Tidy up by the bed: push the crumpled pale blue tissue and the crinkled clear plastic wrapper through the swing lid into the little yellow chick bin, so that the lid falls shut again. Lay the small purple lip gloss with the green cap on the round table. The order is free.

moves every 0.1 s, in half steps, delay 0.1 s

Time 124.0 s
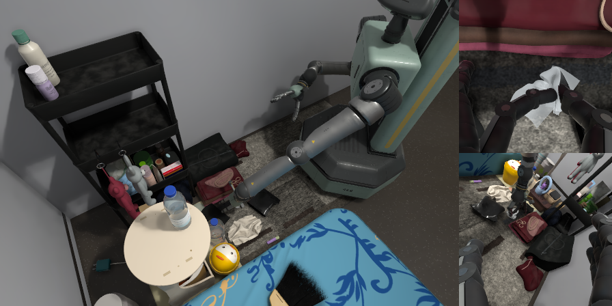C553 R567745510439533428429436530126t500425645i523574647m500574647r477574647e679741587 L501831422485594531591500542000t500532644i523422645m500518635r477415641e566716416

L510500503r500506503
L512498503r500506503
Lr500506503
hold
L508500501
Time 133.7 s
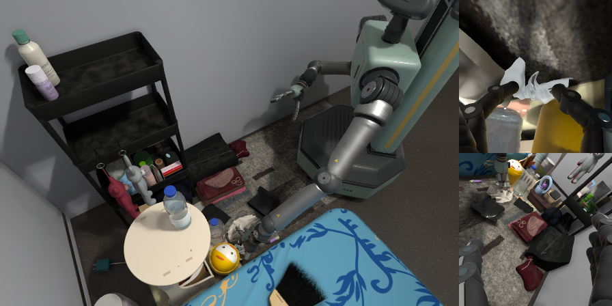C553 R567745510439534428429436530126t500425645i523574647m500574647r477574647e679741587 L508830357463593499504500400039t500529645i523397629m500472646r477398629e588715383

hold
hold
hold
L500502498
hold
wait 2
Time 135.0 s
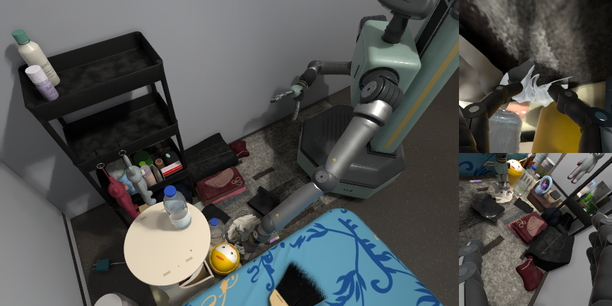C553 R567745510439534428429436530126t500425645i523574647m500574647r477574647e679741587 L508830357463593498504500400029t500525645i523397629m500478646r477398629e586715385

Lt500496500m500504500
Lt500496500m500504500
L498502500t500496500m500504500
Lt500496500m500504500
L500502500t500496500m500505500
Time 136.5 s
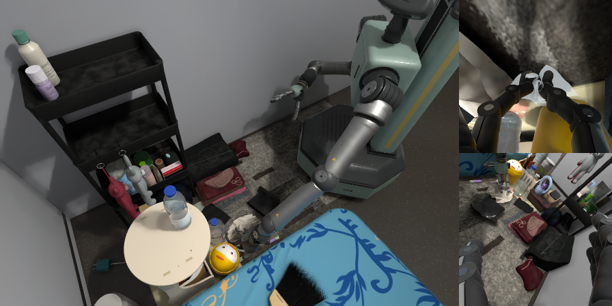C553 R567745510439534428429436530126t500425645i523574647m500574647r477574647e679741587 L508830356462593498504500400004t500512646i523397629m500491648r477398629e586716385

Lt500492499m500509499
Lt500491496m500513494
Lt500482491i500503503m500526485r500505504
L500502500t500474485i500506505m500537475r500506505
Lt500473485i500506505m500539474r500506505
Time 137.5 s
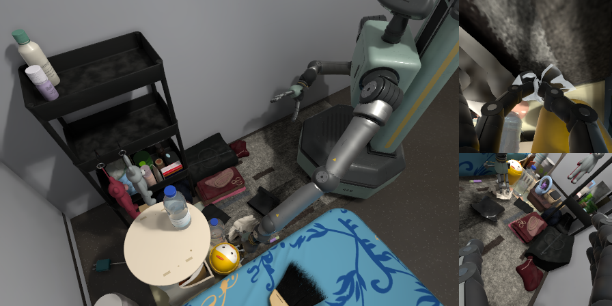C553 R567745510439534428429436530126t500425645i523574647m500574647r477574647e679741587 L508830357463593498504500400000t500510646i523407638m500493648r477409639e586715385

Lr500505503
Li500502501r500507504
Lr500505503
Li500502501
Li500503502r500502501
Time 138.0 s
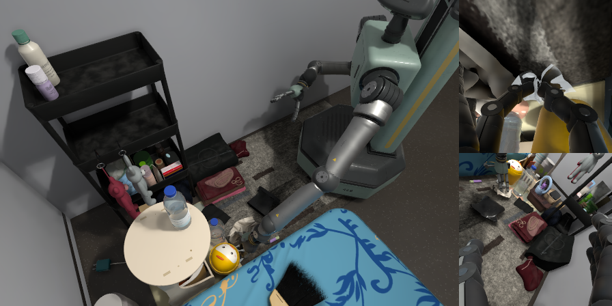C553 R567745510439534428429436530126t500425645i523574647m500574647r477574647e679741587 L508830357463593498504500400000t500510646i523412640m500493648r477418643e586715385

Li500504502r500501500
hold
Li500502501r500501500
Li500504502r500503501
hold
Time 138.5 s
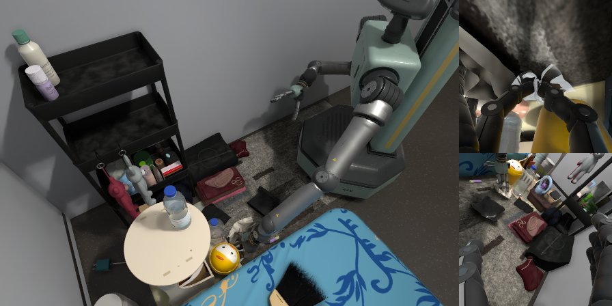C553 R567745510439534428429436530126t500425645i523574647m500574647r477574647e679741587 L508830357463593499504500400000t500510646i523414642m500493648r477420644e586715385

hold
L498502500500500500500t500484493i500504502m500523488
Lt500481491m500527485
Lt500483492i500504502m500525487r500501501
Lt500485493i500504502m500522489
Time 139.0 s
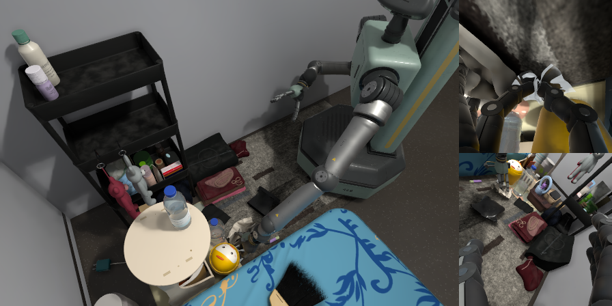C553 R567745510439534428429436530126t500425645i523574647m500574647r477574647e679741587 L508830357463593499504500400000t500510646i523416643m500493648r477422645e586715385

L500500500t500484493m500524488
L508480501500498500500i500504502
L514456503500496500500t500486494i500504502m500520490
L517430507502492500500i500503501m500519491
L521416515504488500500t500489495m500516493
L519424515508482499500t500488495i500502501m500517492
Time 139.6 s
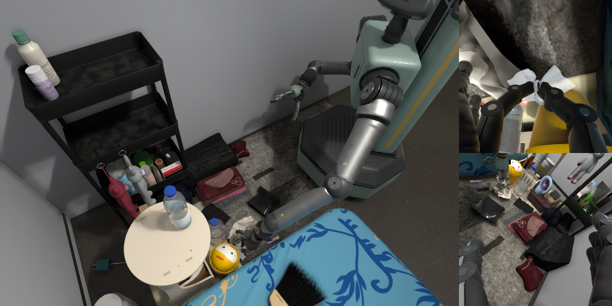C553 R567745510439534428429436530126t500425645i523574647m500574647r477574647e679741587 L510821358463593498507501400000t500510646i523421645m500493648r477423646e595709373

L511444513512474499500t500487494m500518491
L507456512514468499500t500486494m500520490r500500499
L505458512514466499500t500489495m500516492
L505458510514468497500t500490496i500499499m500514494r500498499
L505460510514468497500i500497498m500513494r500496498
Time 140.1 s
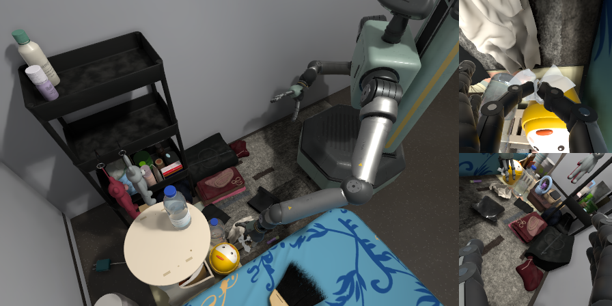C553 R567745510439534428429436530126t500425645i523574647m500574647r477574647e679741587 L514805361464593498532511406000t500510646i523423646m500493648r477423645e603697363

L503462510514466499500i500496498r500496498e509484489
L503468510514466497500t500491496i500496498r500496498
L500472506514468497500i500496498
L500478504512468499500r500497499
L500482504512466499500
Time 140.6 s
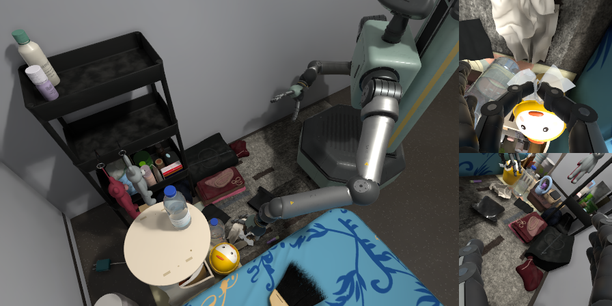C553 R567745510439534428429436530126t500425645i523574647m500574647r477574647e679741587 L514795364467594500560521423000t500510646i523418643m500493648r477418643e605693360

L500484504514466497500
L498482502514468497500
L500484504512468497500
L500484504512468497500
L498484502514466499500i500499500
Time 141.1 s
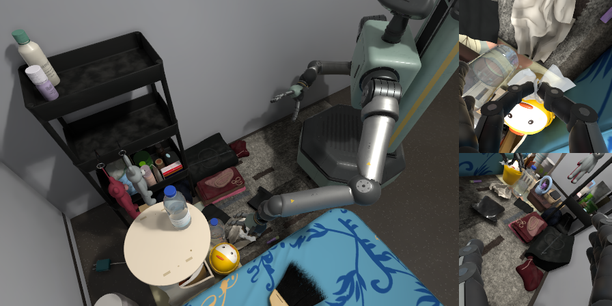C553 R567745510439534428429436530126t500425645i523574647m500574647r477574647e679741587 L515790365468595501581528448000t500510646i523417642m500493648r477416642e605692360

L498486502514466499500
L498486504512468497500
L498488504512468497500
L496490502512466499500
L496492502514466499500
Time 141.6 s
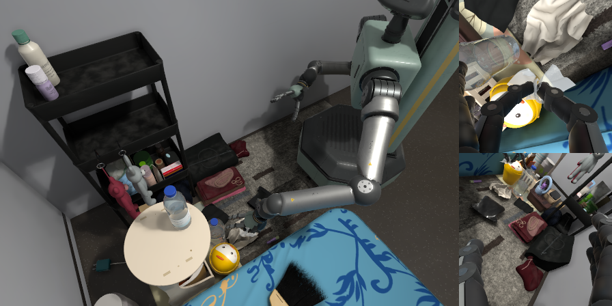C553 R567745510439534428429436530126t500425645i523574647m500574647r477574647e679741587 L514786366469595503593531480000t500510646i523416642m500493648r477416642e605693360

L494494502514468497500
L494496502512468497500
L492498505512466499500
L492498503512466499500
L492500505512468499500
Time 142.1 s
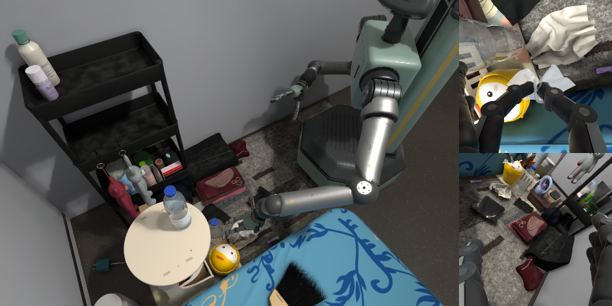C553 R567745510439534428429436530126t500425645i523574647m500574647r477574647e679741587 L512785366470595506595529514000t500510646i523416642m500493648r477416642e605696361

L490502505514468499500
L490504503514466497500
L490508503512466497500
L488508505512468499500
L488510505512468499500
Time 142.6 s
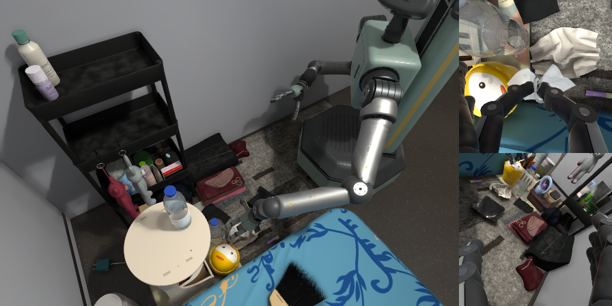C553 R567745510439534428429436530126t500425645i523574647m500574647r477574647e679741587 L510786367469595508585524547000t500510646i523416642m500493648r477416642e603700364

L486510503512466497500
L488510505512468497500
L488510505512466499500
L488510503512466499500
L488510503512468499500
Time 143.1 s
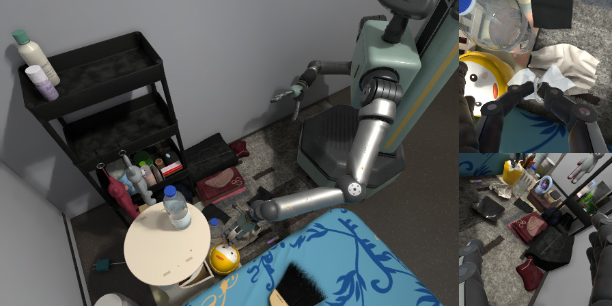C553 R567745510439534428429436530126t500425645i523574647m500574647r477574647e679741587 L506789368468594510566515573000t500510646i523416642m500493648r477416642e601706368

L490508505510474499500
L492506503508482499500
L496504500504488500500
hold
L500500502500500500500
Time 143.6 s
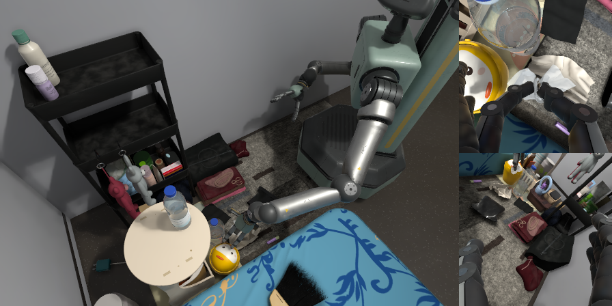C553 R567745510439534428429436530126t500425645i523574647m500574647r477574647e679741587 L504790369467594511549507587000t500510646i523416642m500493648r477416642e599709371

hold
hold
L495506490
L489510483
L489514485
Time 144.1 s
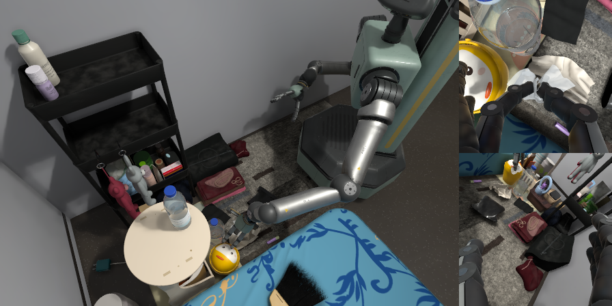C553 R567745510439534428429436530126t500425645i523574647m500574647r477574647e679741587 L503791368467594511549507587000t500510646i523416642m500493648r477416642e598709371

L493514490
hold
L500502498
hold
hold
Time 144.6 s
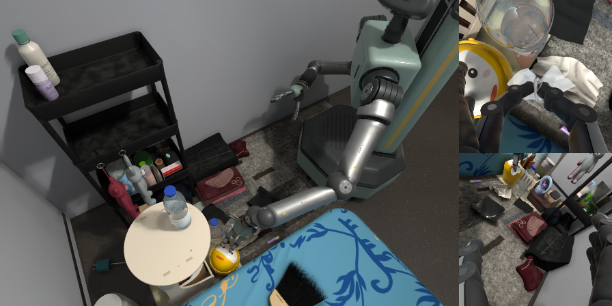C553 R567745510439534428429436530126t500425645i523574647m500574647r477574647e679741587 L501794366467594511549507587000t500510646i523416642m500493648r477416642e595709373

hold
L498500494498502502500
L493502488494502504500
L493502486492500505500
L491502485494500502500
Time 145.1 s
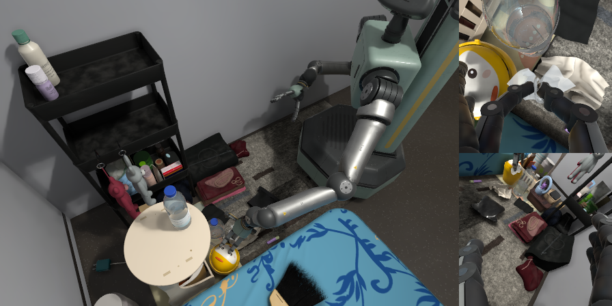C553 R567745510439534428429436530126t500425645i523574647m500574647r477574647e679741587 L500794364465593509549510586000t500510646i523416642m500493648r477416642e595709373

L491502483494500502500
L489504481494500504500t500490496m500514494
L489506481494500504500t500491496
L489506481492500505500t500490496i500501500m500515493r500502501
L489506483492500505500t500491496i500502501m500513494r500503502
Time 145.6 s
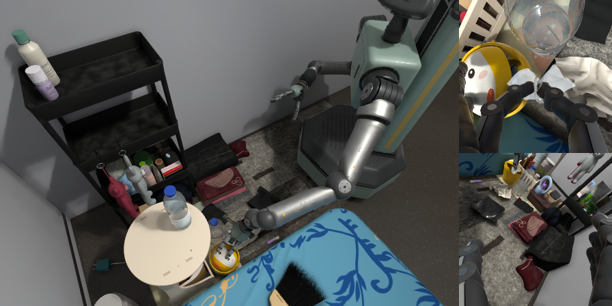C553 R567745510439534428429436530126t500425645i523574647m500574647r477574647e679741587 L497794358462593503549517586000t500510646i523416642m500492649r477415642e595709373

L491508483492500505500i500501500r500502501
L491508485492500507500r500501500
L493508486492500507500i500499499
L495504490t500491497r500499499
hold
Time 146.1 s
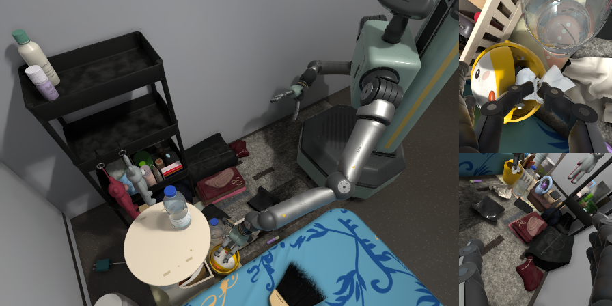C553 R567745510439534428429436530126t500425645i523574647m500574647r477574647e679741587 L495796354458591496548525584000t500509646i523417642m500492648r477417642e595710374

L500500500498500500500
L500500500
Lm500514494
hold
L498502496492500505500
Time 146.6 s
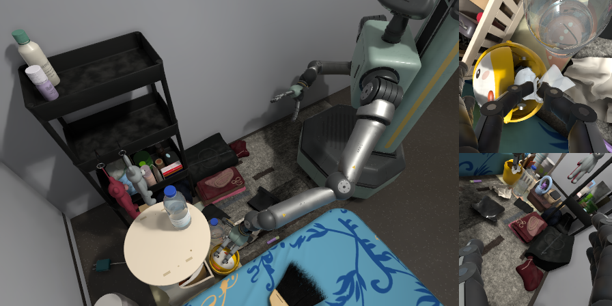C553 R567745510439534428429436530126t500425645i523574647m500574647r477574647e679741587 L495796354458591496548526584000t500509646i523416642m500492649r477416642e595710374

L498502494483500511500
L497502492477500514500
L495500492475498514500
L496500494475500514500
L496502494477500514500t500491496i500501501m500516493r500501501
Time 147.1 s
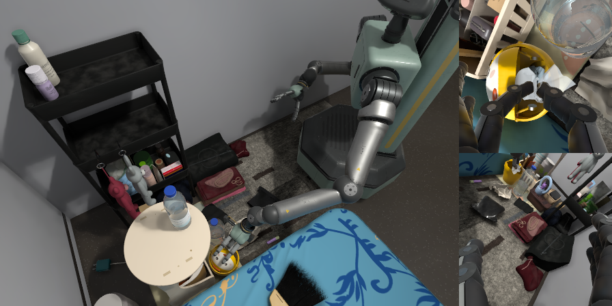C553 R567745510439534428429436530126t500425645i523574647m500574647r477574647e679741587 L494796352450584479544545578000t500509646i523416642m500492649r477416642e602711371

L495502492477500516500t500492496m500514494
L497502492479500514500
L498500494481500511500t500491496m500516493
L496500496485500509500t500492497m500514494
L498502498490500507500i500499500
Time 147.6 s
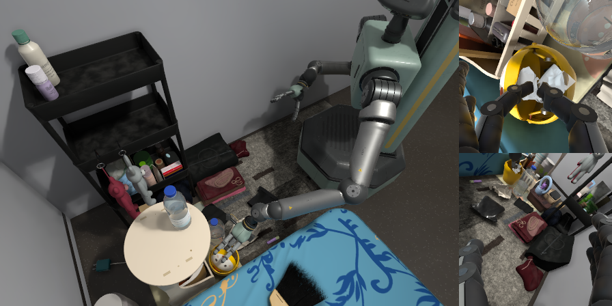C553 R567745510439534428429436530126t500425645i523574647m500574647r477574647e679741587 L492796350441572464538564567000t500509646i523417643m500492649r477417643e607713371

L500500498r500499499
Li500499499
hold
hold
L500504498500498498500
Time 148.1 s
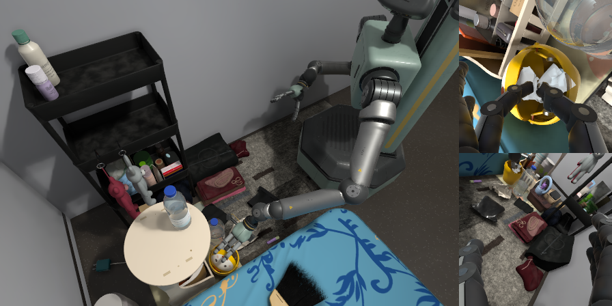C553 R567745510439534428429436530126t500425645i523574647m500574647r477574647e679741587 L492796349439570462536567565000t500509646i523416642m500492649r477416642e607714371

L500510498502498496500
L500512498504498496500
L500510498506498496500
L500508496506498496500
L500508498506498494500
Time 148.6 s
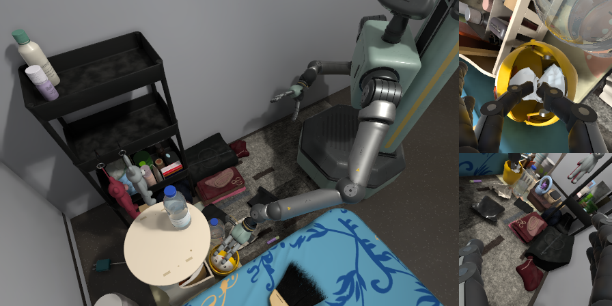C553 R567745510439534428429436530126t500425645i523574647m500574647r477574647e679741587 L492799349443573464537563568000t500509646i523416642m500492649r477416642e605715372

L500510496508498493500
L498510496510498493500
L500510494511498491500
L500508494511498491500
L500508496511498491500
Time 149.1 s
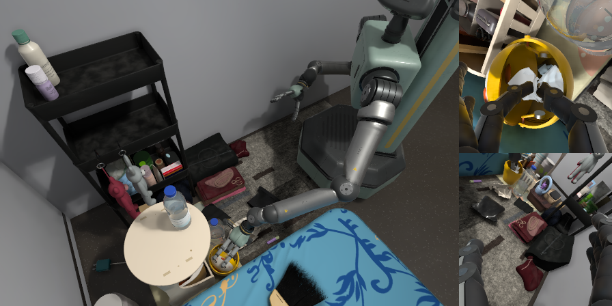C553 R567745510439534428429436530126t500425645i523574647m500574647r477574647e679741587 L492802347449580469540554574000t500509646i523416642m500492649r477416642e601715375

L500506498508500493500
hold
hold
hold
L502498502t500493497i500498499m500512495r500498499
L502494502498498500500t500500498i500491495m500503497r500492495
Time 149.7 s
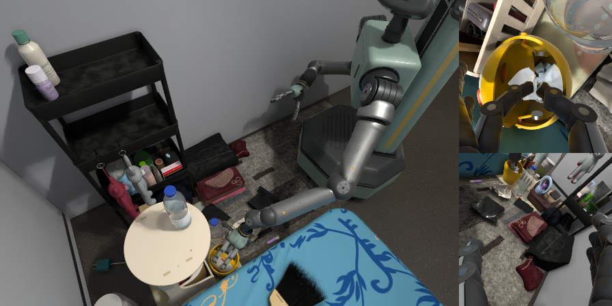C553 R567745510439534428429436530126t500425645i523574647m500574647r477574647e679741587 L492803347452583473542549576000t500509646i523416642m500492649r477416642e598715376

L502494502498498502500t500508499i500484490m500494498r500487492
L502494504498500502500t500510499i500485489m500490498r500487491
L504494504496500502500t500511499i500490492m500489499r500490493
L504492502t500506500m500493500r500493494
L504496502498500502500t500504500
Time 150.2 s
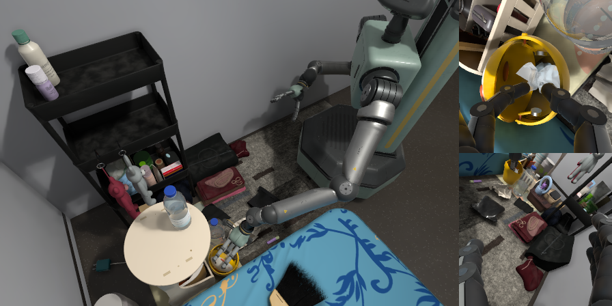C553 R567745510439534428429436530126t500425645i523574647m500574647r477574647e679741587 L493801348451582470541552575013t500517644i523399630m500485646r477400632e600715375

L502494502496500502500t500504501m500495501
L504494502
L502494502498500502500t500503501m500496501
Lm500497501
hold
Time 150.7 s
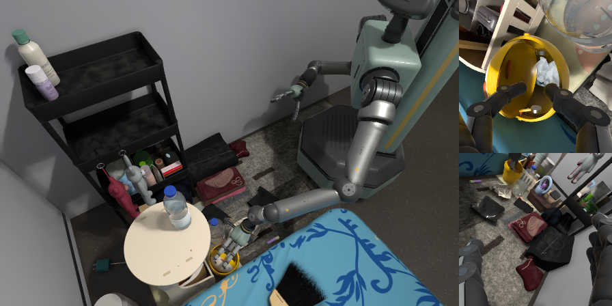C553 R567745510439534428429436530126t500425645i523574647m500574647r477574647e679741587 L494800348450580469540554574021t500520645i523398630m500482646r477398629e603715373

Lt500501500
hold
L502498502t500499500m500501500
L511484509502500498500
L521468515506502498500t500498500m500504499r500500501
L525462516508502497500t500506501m500495500e522472468
L527460518512500493500t500522501m500478501
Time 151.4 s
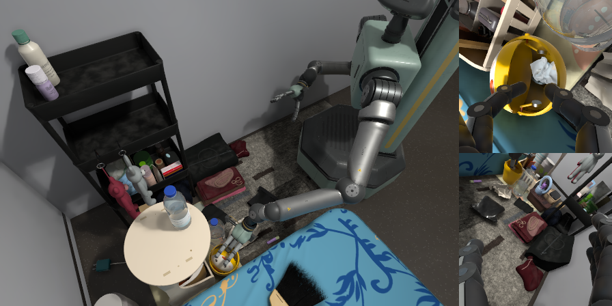C553 R567745510439534428429436530126t500425645i523574647m500574647r477574647e679741587 L496796350450582471541552575019t500519645i523398630m500482647r477398629e606713371

L534454524519500487500t500531500m500467500
L542448527525500482500t500529499m500471499
L552454528527500480500m500483499
L558472528522502476500r500499499
L556496528510510475500
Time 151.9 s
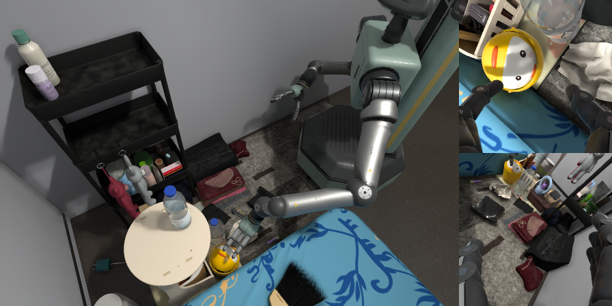C553 R567745510439534428429436530126t500425645i523574647m500574647r477574647e679741587 L507784357460591486546533583081t500549645i523398629m500451647r477398630e609705364

L554516528498518474500
L556534526492522472500
L558544526492524472500
L558550526492524472500
L556550526490524475500
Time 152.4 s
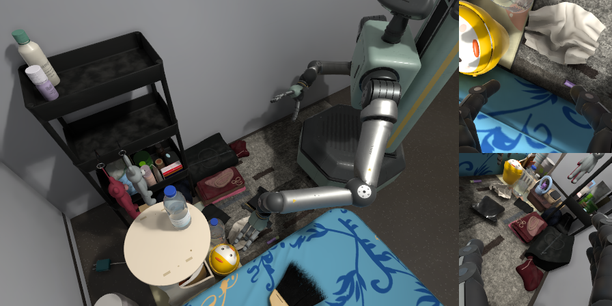C553 R567745510439534428429436530126t500425645i523574647m500574647r477574647e679741587 L523790365482598490565520574087t500553645i523398629m500449647r477397629e608704364

L558552526490524475500
L560552528490524475500e481510513
L554548526490524475500e475498510
L552546524490522477500e473500512
L543538519493518480500e481506513
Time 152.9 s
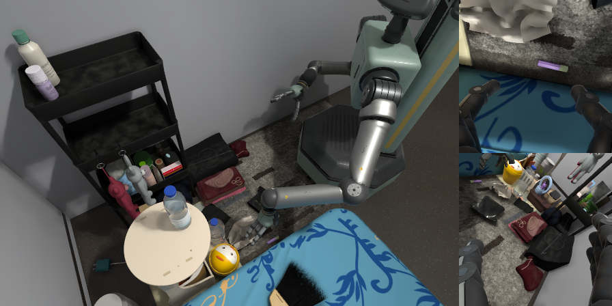C553 R567745510439534428429436530126t500425645i523574647m500574647r477574647e679741587 L539804372503598483583507555087t500553645i523398629m500449647r477397629e603708368

L533528514495512486500e487506511
L517514507497506492500
hold
hold
hold
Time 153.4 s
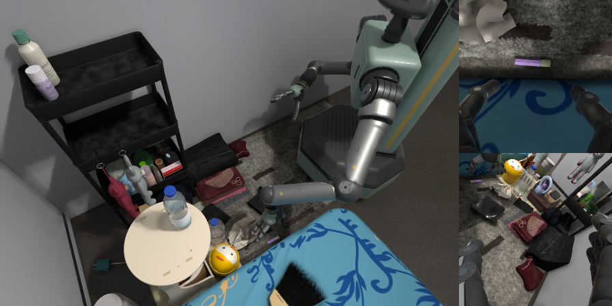C553 R567745510439534428429436530126t500425645i523574647m500574647r477574647e679741587 L546810375512597478589500546087t500553645i523398629m500449647r477397629e600709371

L500522496500500502500
L503546492500500504500
L505562488
L503564488500500504500
L503554490
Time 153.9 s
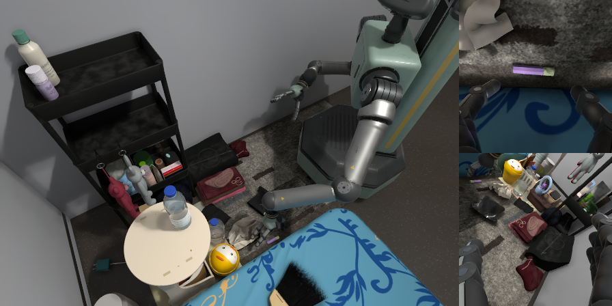C553 R567745510439534428429436530126t500425645i523574647m500574647r477574647e679741587 L547820373511597478589501546087t500553645i523398629m500449647r477397629e600712373

L503540492
L501530492
L504526494
L502516498
hold
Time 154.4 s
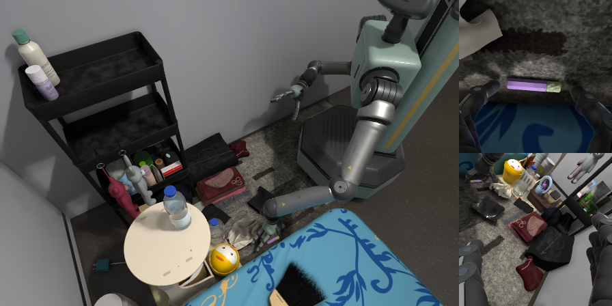C553 R567745510439534428429436530126t500425645i523574647m500574647r477574647e679741587 L547830371510597478589502546087t500553645i523398629m500449647r477397629e600717376

L500500500
hold
Lt500496500m500501500
L498502498t500492500m500504500
L498504498t500493500
Lt500497500m500505500
Lt500499500m500505500
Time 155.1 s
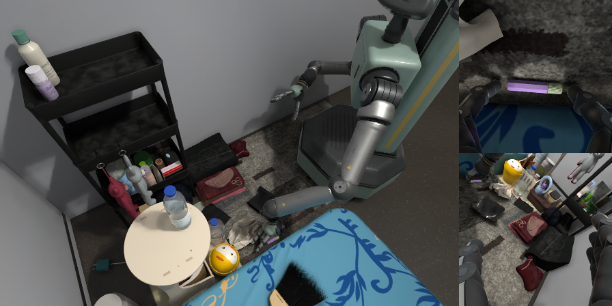C553 R567745510439534428429436530126t500425645i523574647m500574647r477574647e679741587 L547830371509597478589502546079t500548645i523398629m500451647r477397629e600717377

Lm500505500
Lt500498500m500505500
Lt500497500m500505500
Lt500497500m500505500
Lt500497500m500505500
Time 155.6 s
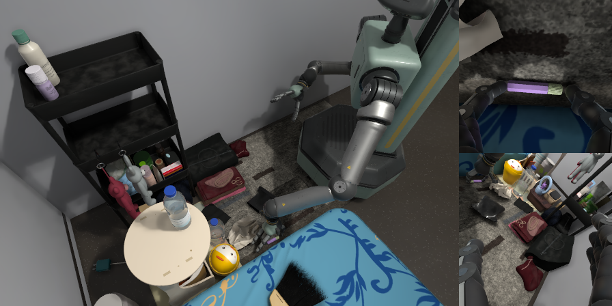C553 R567745510439534428429436530126t500425645i523574647m500574647r477574647e679741587 L547830371509597478589502546071t500546645i523398629m500458647r477397629e600717377

Lt500495500m500505500
Lt500495500m500501500
Lt500497500m500505499r500501501
Lt500495500i500504504m500511499r500505504
Lt500491499i500506505m500517497r500506505
Li500506505r500506505
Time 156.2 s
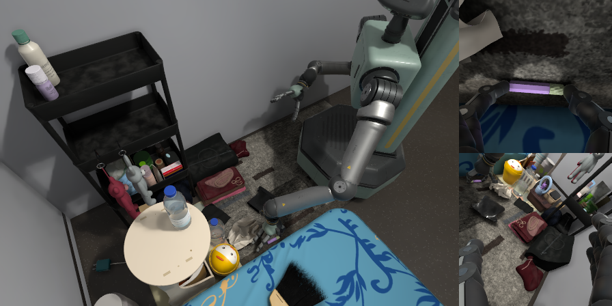C553 R567745510439534428429436530126t500425645i523574647m500574647r477574647e679741587 L547830371509597478589502546064t500544645i523399631m500462647r477400631e600717377

Lt500489499i500506505m500516497r500506505
Lt500488499i500506505r500506505
Li500507505r500507505
Lr500507504
Lt500489499r500506504
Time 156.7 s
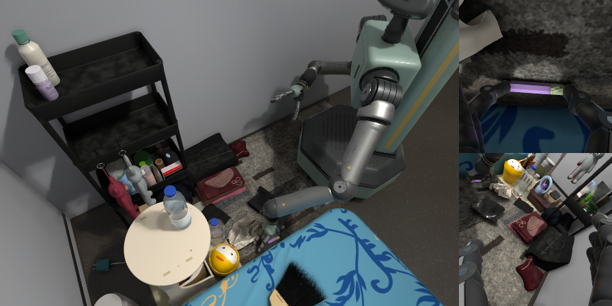C553 R567745510439534428429436530126t500425645i523574647m500574647r477574647e679741587 L547830371509597478589502546063t500543645i523409639m500462646r477409638e600717377

Li500504502r500506504
Li500504502r500507504
Li500505503r500503502
Li500505503r500501500
Lr500501500
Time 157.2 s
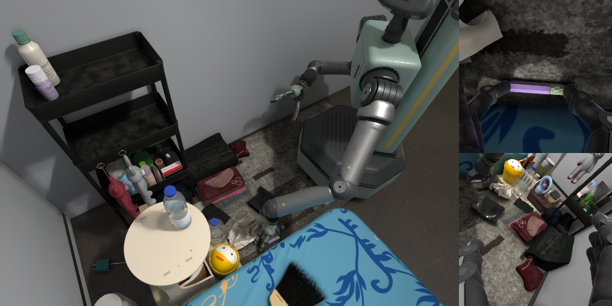C553 R567745510439534428429436530126t500425645i523574647m500574647r477574647e679741587 L547830371509597478589502546063t500543645i523415642m500462646r477416643e600717377

Lr500501500
Li500501500r500503501
Lr500504502
Li500501500
Li500502501r500503501
Li500503501
Li500503501
hold
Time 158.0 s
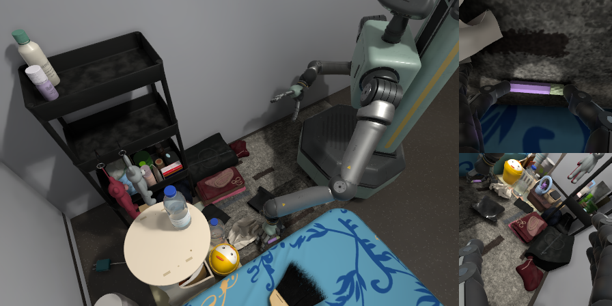C553 R567745510439534428429436530126t500425645i523574647m500574647r477574647e679741587 L547830371509597478589502546063t500543645i523421645m500462646r477423645e600717377

hold
hold
hold
hold
Le508506499
Le518518505
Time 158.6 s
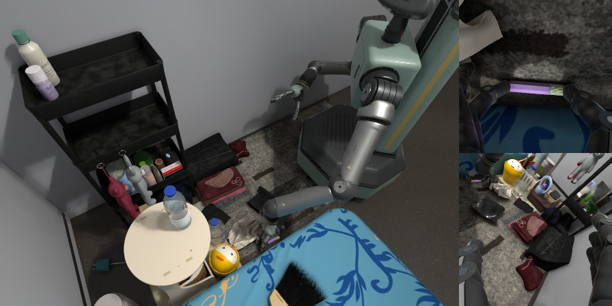C553 R567745510439534428429436530126t500425645i523574647m500574647r477574647e679741587 L547830371509597478589502546063t500543645i523422645m500462646r477423645e600717377

L500502502e525524510
Le527526514
Le527526516
Le527528518
Le527528520
